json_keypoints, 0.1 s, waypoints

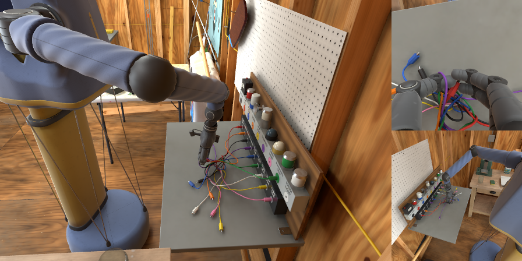R 672 -46 55, -15 -4 -99, -11 99 -2, 0, tips 0 -13 159, 15 -1 158, -15 14 161. Base. Camera 874 -969 837, -21 81 -54, 97 26 1
{"arm": {"points": [689.5, -41.5, 173.3, 672.9, -55.8, 54.9, 670.7, -35.9, 54.5], "thumb": [0.0, -12.9, 158.5], "index": [15.2, -1.3, 157.9], "middle": [-15.2, 13.9, 160.7]}, "base": [0.0, 0.0, 0.000]}

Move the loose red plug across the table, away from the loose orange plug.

{"arm": {"points": [689.4, -41.9, 173.4, 672.8, -56.0, 55.0, 670.5, -36.2, 54.6], "thumb": [0.0, -5.0, 153.7], "index": [15.2, -4.3, 156.3], "middle": [-15.2, 5.0, 156.8]}}
